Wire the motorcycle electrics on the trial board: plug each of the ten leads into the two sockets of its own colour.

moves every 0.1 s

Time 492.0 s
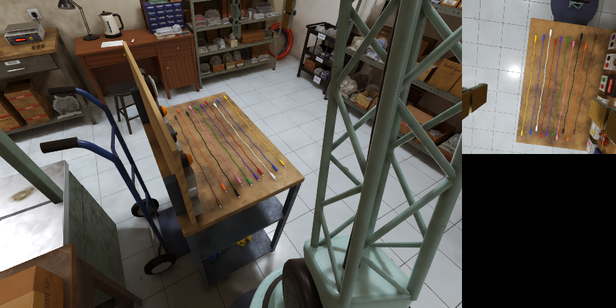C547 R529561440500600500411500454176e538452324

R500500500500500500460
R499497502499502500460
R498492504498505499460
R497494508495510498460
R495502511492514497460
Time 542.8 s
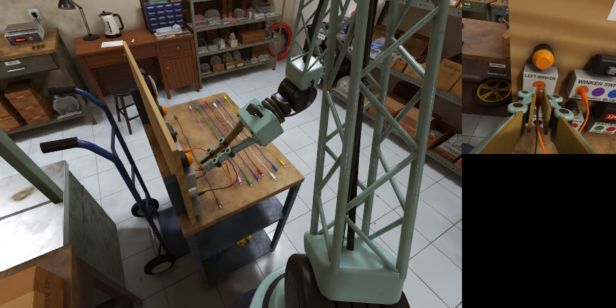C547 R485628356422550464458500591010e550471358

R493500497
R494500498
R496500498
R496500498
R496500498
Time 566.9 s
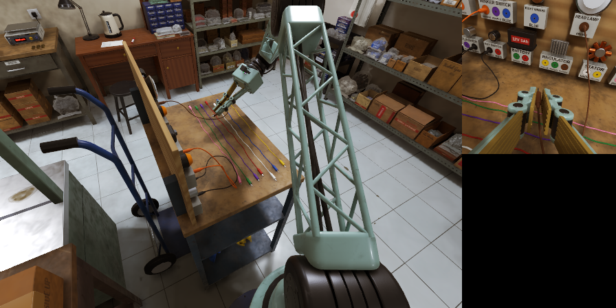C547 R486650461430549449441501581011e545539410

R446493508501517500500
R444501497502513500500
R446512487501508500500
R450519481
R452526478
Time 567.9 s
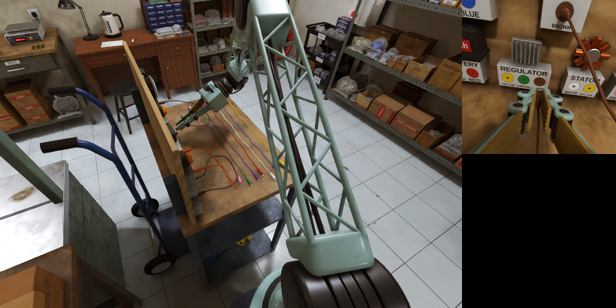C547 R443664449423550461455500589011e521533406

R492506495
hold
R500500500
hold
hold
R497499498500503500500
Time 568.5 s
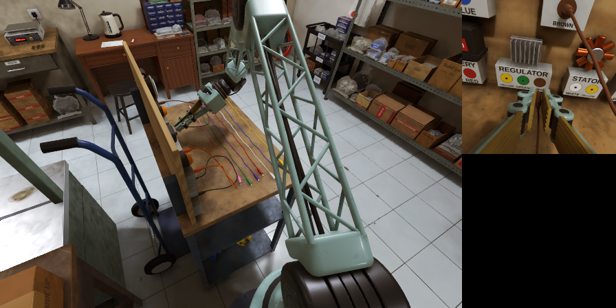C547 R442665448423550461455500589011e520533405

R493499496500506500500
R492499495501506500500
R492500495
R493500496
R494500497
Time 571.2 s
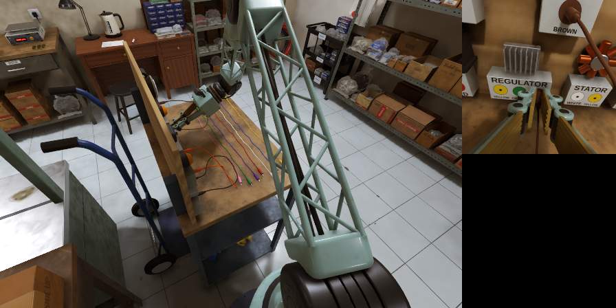C547 R435665444421550466460500592010e516529402

hold
R500499500500500500513
hold
hold
hold
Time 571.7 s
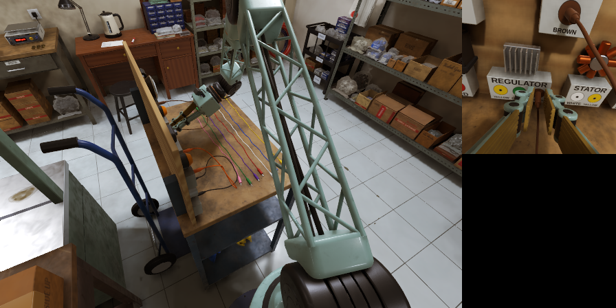C547 R435665444421550466460500592020e515529402

hold
hold
R505498503
R515494508
R527489514
R536485519
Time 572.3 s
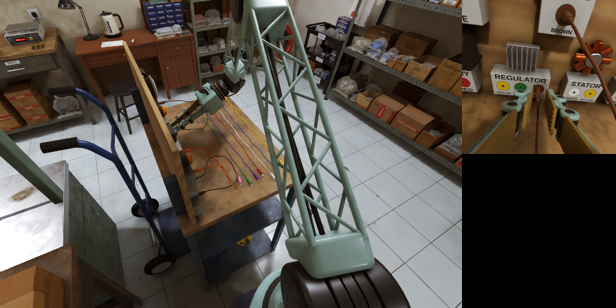C547 R440663447421550466460500592024e520528403

R542483522
R545484523
R545485523
R545486524
R545487525
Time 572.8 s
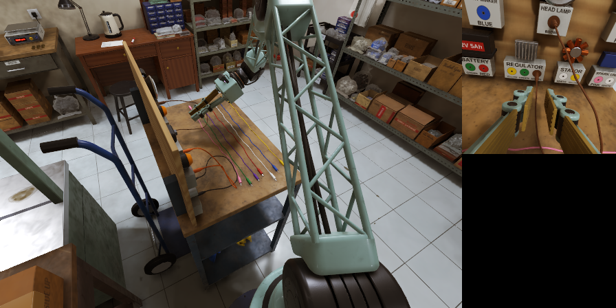C547 R463654459421550466460500592024e535528405

R546488525
R543487527500502499500
R539484530501505498500
R525486537502508496500
R506493545502512493500
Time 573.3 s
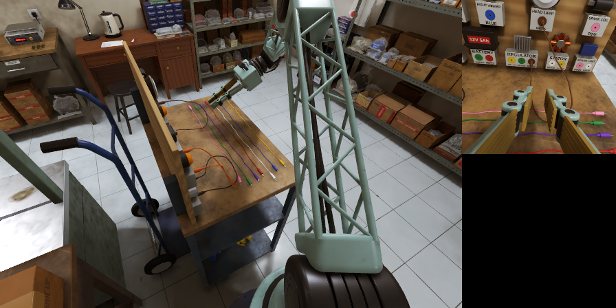C547 R484647474420553471466500594024e548529406

R490503550502514491500
R484510551503515490500
R485516550503516491500
R485519548503516491500
R486521543503514492500
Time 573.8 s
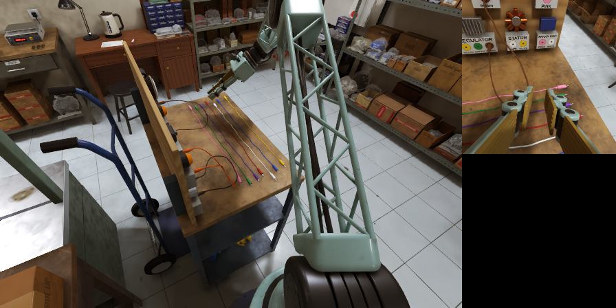C547 R478652499426566489488502599024e542534408

R488522535503511494500
R492521525503508496500
R494517516
R495511508502503499500
hold
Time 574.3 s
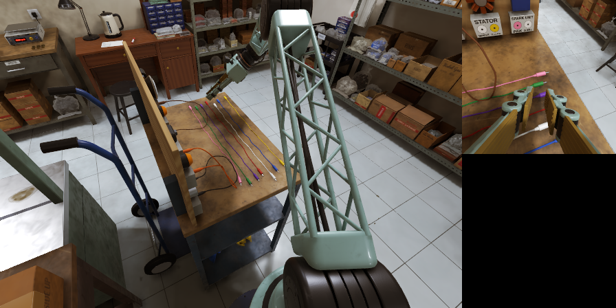C547 R475661511429571498498501600024e538541411

R499501501
hold
hold
hold
R496500497500504501500
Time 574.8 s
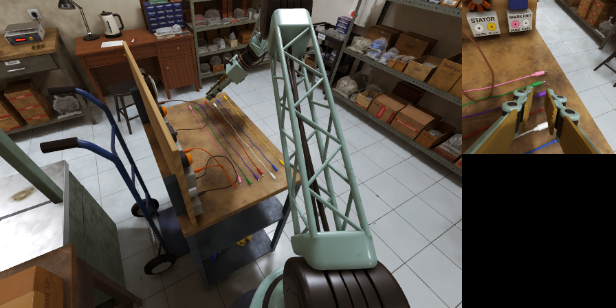C547 R475661511429571499499500600024e538541411

R493502495500509503500
R490502493501513504500
R491504492501515503500
R491503492501515503500
R491503492501515504500
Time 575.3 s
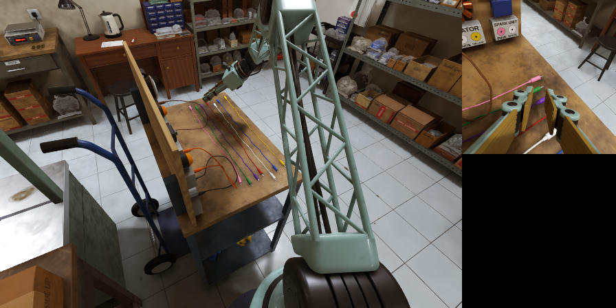C547 R470663508427566516521500598024e537529406

R492504493501515504500
R491503493501515503500
R490503493501515503500
R490504493501516503500
R491504493502516503500
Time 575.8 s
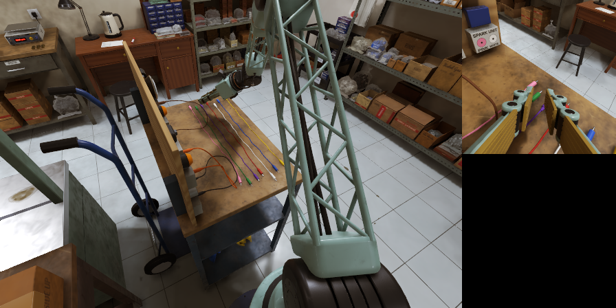C547 R466664505429561535544500590024e532520400

R490504493502515503500
R489505494502515503500
R490505494502516503500
R489506494503516503500
R488507494503516503500
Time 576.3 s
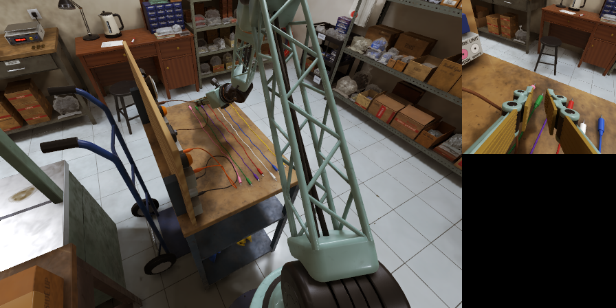C547 R461667501438555556567500574024e521517397

R486508494503515502500
R484510494503514502500
R482515495502509501500
R480520496
R484517499
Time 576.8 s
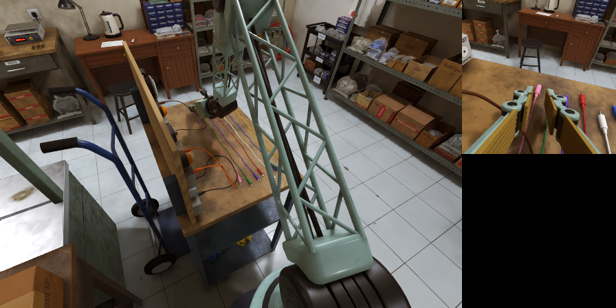C547 R452674498450550570581500558024e506522396

R491514500
R497507500
hold
hold
hold
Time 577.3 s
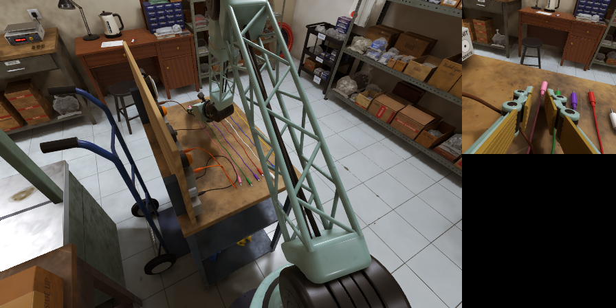C547 R450677498450550571581500558024e504525398

R497500506
R495501511
R493501514
R492501514
R492501513
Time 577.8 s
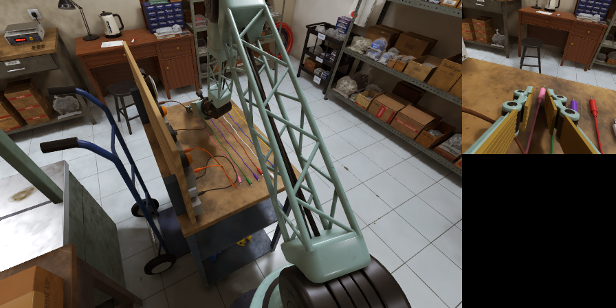C547 R447677504450551570581500558024e503527399

R494501511
R497501507
hold
R500501501501500500476
hold
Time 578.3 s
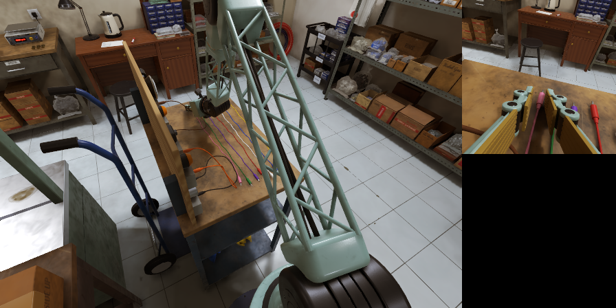C547 R446677506450550570581500558024e502528399

hold
hold
hold
R500500500
hold
hold
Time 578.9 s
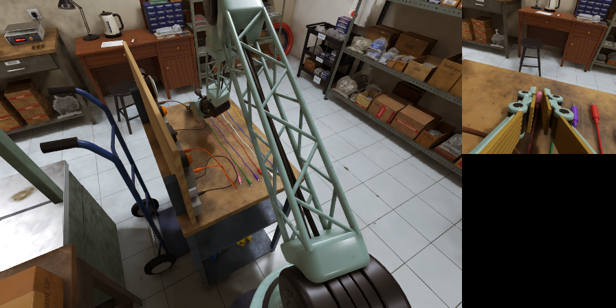C547 R446678506450550570581500558010e502528399

R508491505
R515481511500498500500
R519467516500493500500
R517460519500488500500
R514456520500485500500
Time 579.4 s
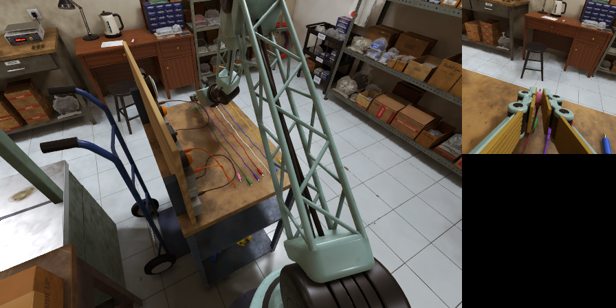C547 R453664513443550565575499566010e512522398

R510455519501484499500
R506456517501484499500
R502455516502484500500
R500455516502483500500
R496454516502481500500
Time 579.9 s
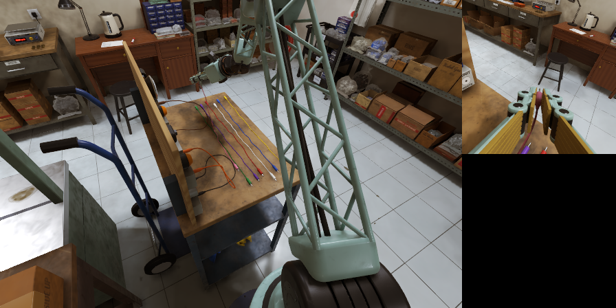C547 R454641521428551548553496585010e525516397

R494452515502480500500
R491451513502480501500
R489452511502480501500
R485453508502481502500
R481455503503480502500
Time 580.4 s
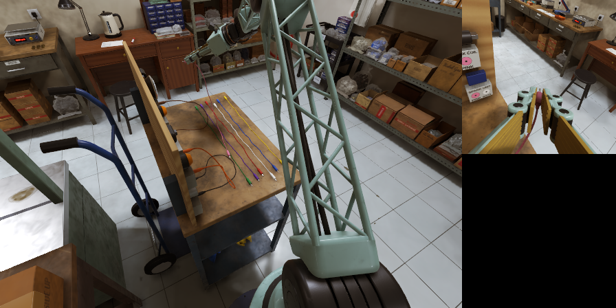C547 R450618527418552524524494597010e530522401

R475462493503480503500
R471472483502480503500
R469490471502480504500
R470506463502480503500
R471519459501480503500
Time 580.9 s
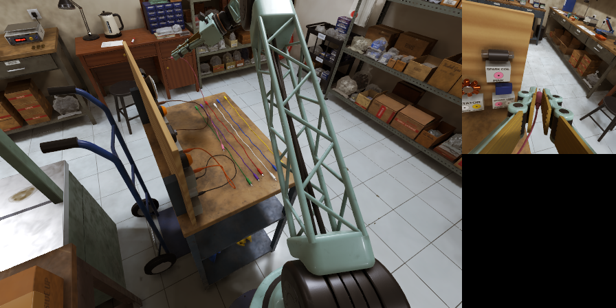C547 R436609514414551495487488598010e524533406

R473525459501479502500
R475530459501479502500
R475531460500481502500
R477529466500485502500
R480524473500488501500
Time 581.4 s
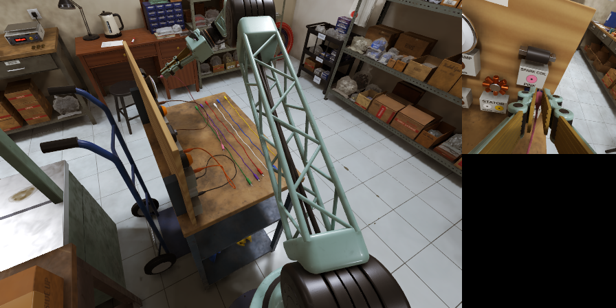C547 R425622497418550472461486591010e515545410

R483517480
R487510487
R494504494500499500500
hold
R499500499
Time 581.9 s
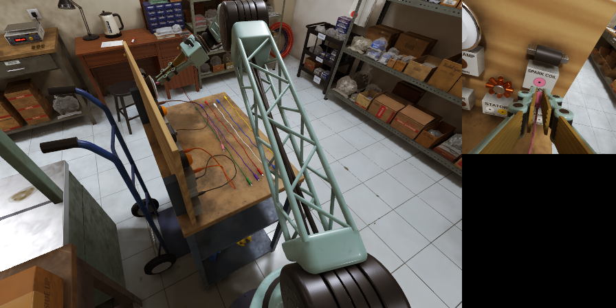C547 R420627491420550467455486588010e511548410

hold
R498500499
R496500498500497500500
R493501496500495500500
R490501496
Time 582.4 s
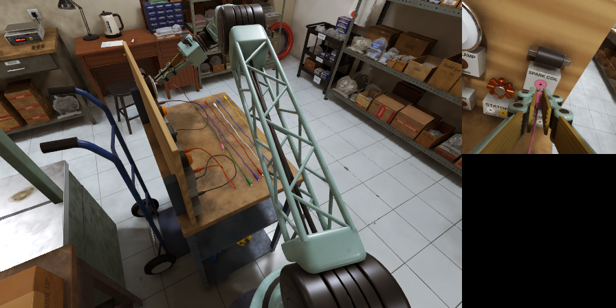C547 R418628490422551463451487586010e510551410

R490500495
R493499496
R495500497
R496500498
R495500498
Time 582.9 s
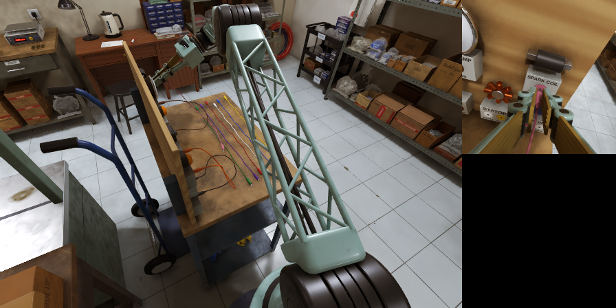C547 R415628488421550463451486586010e508550410

R495499497
R495500497
R497500498
hold
hold
hold
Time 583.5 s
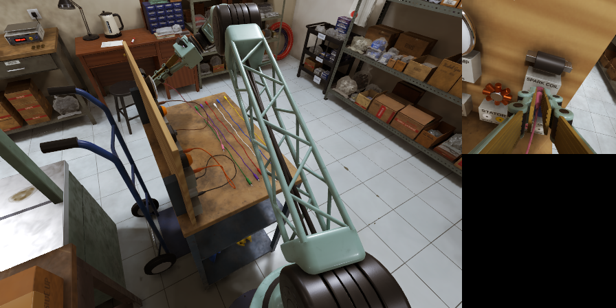C547 R413628488422550463451486586010e507550409

R496500497
R493500496
R491500495
R490501495499499501500
hold
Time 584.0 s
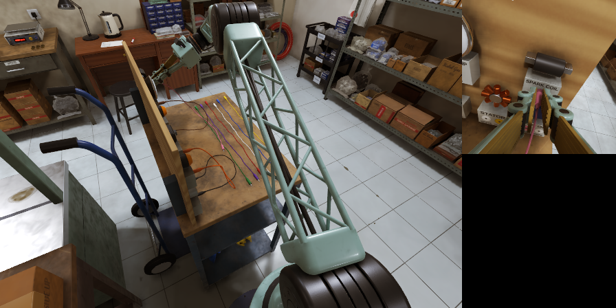C547 R411628487422550463451486586010e505549409

R493501496
hold
hold
R496500498
R498500499500499501500
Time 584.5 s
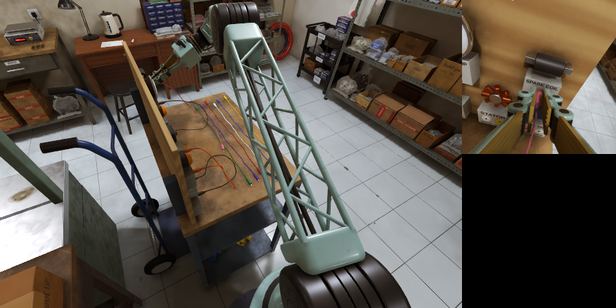C547 R412628487422550463451486586010e506549409

R499500499
R500500499500500500500
hold
hold
R499500499500499501513
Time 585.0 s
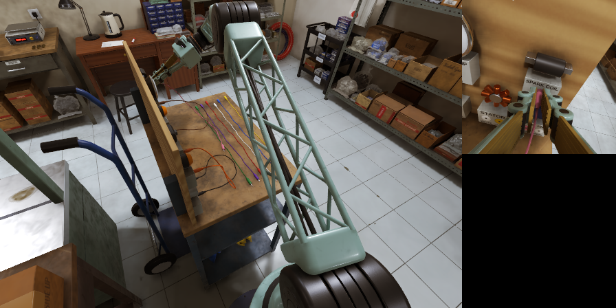C547 R412628487422551464451486586010e506549409

hold
hold
hold
R502500501
R510494505
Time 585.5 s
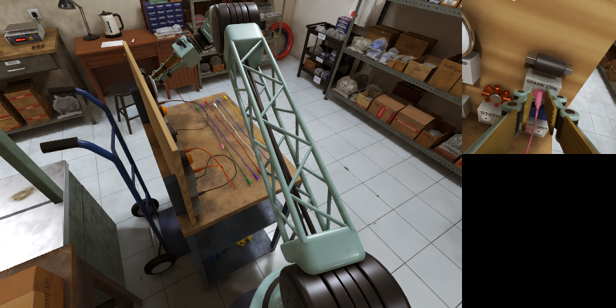C547 R412628487422550463451486586024e506549409

R520488509
R532482514
R540481515
R547485511499500500500
R551491505
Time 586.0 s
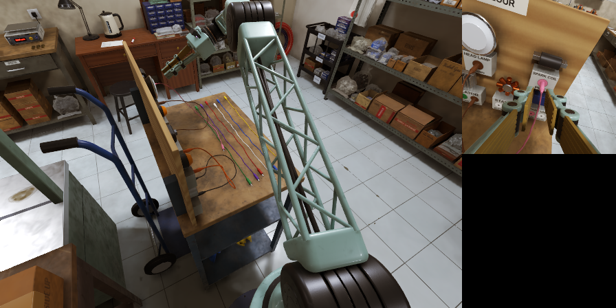C547 R431619493422550464451486586024e516549411

R552500496
R552508490
R549514484
R547519481
R545521478
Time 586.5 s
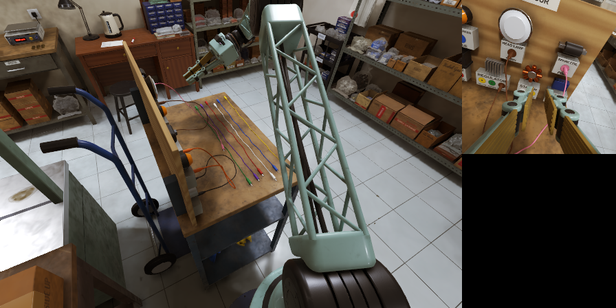C547 R455624488420549465452485587024e531538409

R544522477500498498500
R544523477500497496500
R542524476500496494500
R541525475500495492500
R541525474500494491500
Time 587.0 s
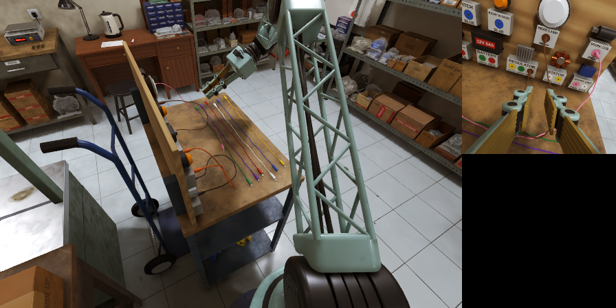C547 R479637474424553463449488585024e543530406

R541526474500493490500
R540526474500493489500
R540526474501493489500
R541526474501493489500
R539526474501493489500
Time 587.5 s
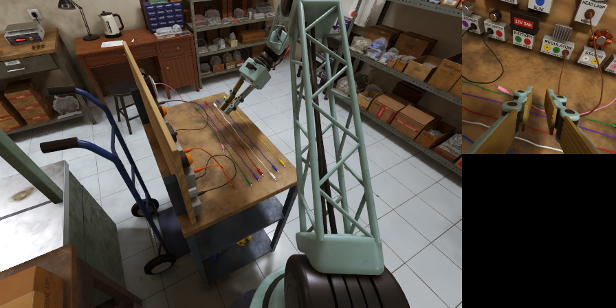C547 R498649462435563458441494581024e549525403

R536526475501494490500
R532523478501495492500
R528519482501496494500
R520514486
R513509491500498497500
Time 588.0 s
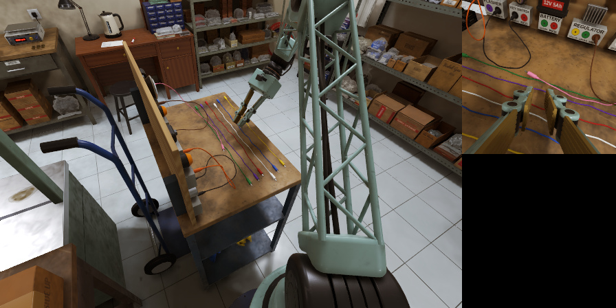C547 R514661451444570455436498577024e555522402

R507505496
R502502499
hold
hold
R497500498499496500500
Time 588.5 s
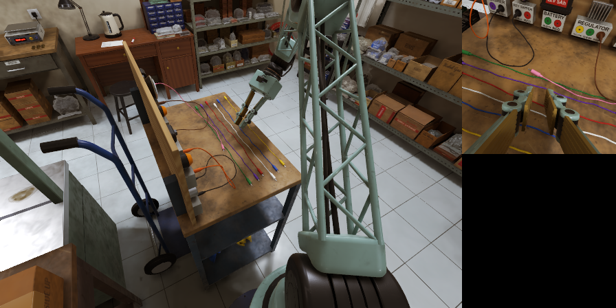C547 R515661450446570454435500576024e555522402

R494501496498491501500
R490503496498487502500
R490504495497484502500
R490504495496483502500
R490503495496483502500
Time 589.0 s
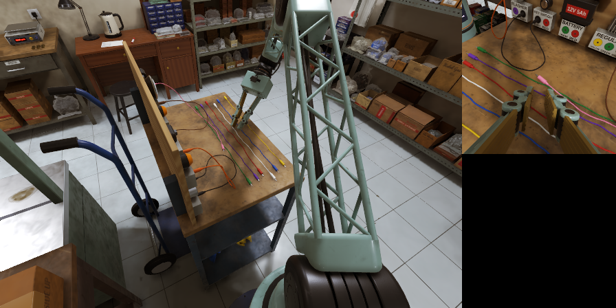C547 R511663448457567439418500558024e547531406

R490504495496484502500
R491503495496484502500
R491504495496484502500
R491503494496484502500
R491504494496483502500
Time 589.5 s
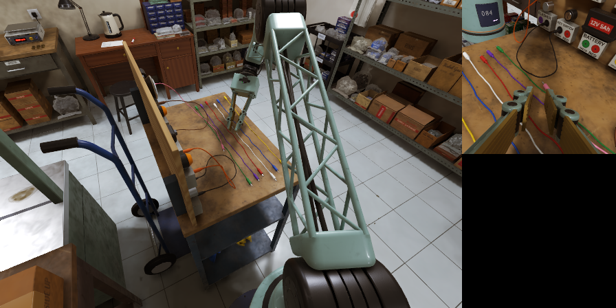C547 R506664445474562426405500532024e535543411

R491505495495483501500
R490505495495483500500
R490505494495483500500
R490504493496484500500
R490505493496484500500
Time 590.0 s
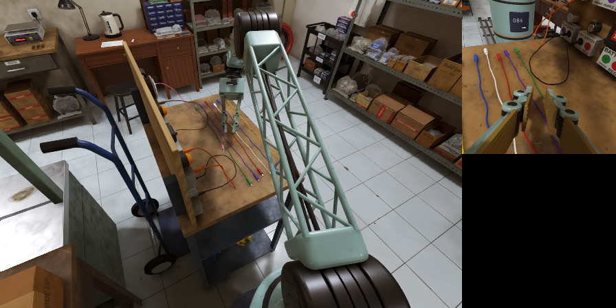C547 R501666443497556417400500504024e521555414

R490505493496484500500
R490505493495483500500
R489506491495484499500
R487509489496485499500
R486514484498491499500
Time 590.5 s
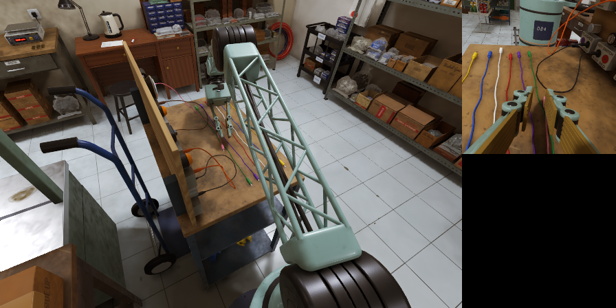C547 R495670438520550416403500477024e505564413

R486519481
R491519485
R495514492500500500500
R499507497
R500502499
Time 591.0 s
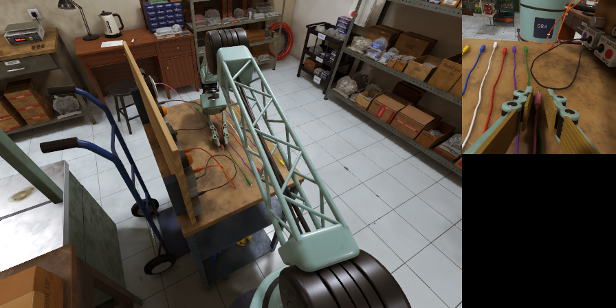C547 R492677432522549416403500475024e500566412

hold
R500500501501500500476
hold
hold
hold
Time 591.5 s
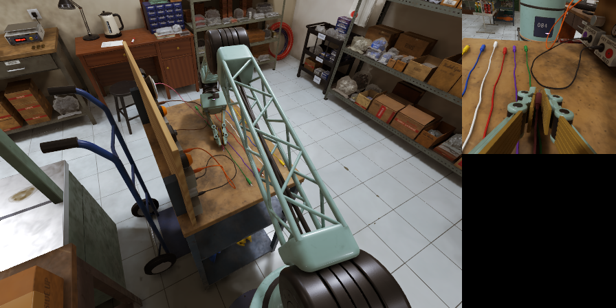C547 R492677433522550416403501475011e500565412

hold
hold
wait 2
R507490503501500501500
R515479508503501501500
R527470515506506502500
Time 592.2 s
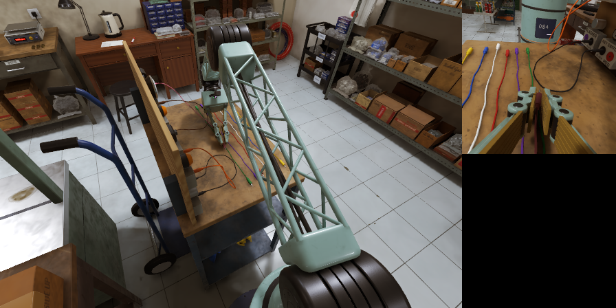C547 R494674433522550416403500475010e502561411

R535469521508511503500
R540470526510514503500
R537473530511516503500
R529476534512515502500
R519477537512515502500
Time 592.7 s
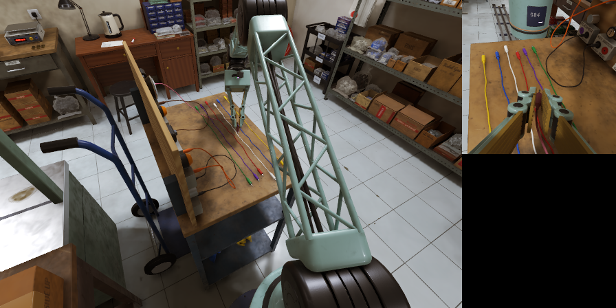C547 R512658448499565424400498499010e525543410

R505477538513515501500
R496477538513516500500
R487479538512517499500
R483481537511517499500
R478482537510518499500
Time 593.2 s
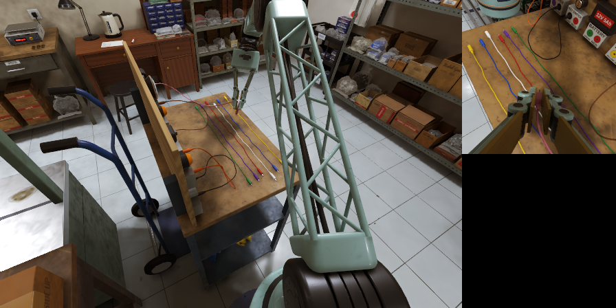C547 R511647467481579442404496526010e534535408

R475483537510519500500
R472486539509519500500
R471489541507520500500
R467496543506520500500
R465503544504520501500
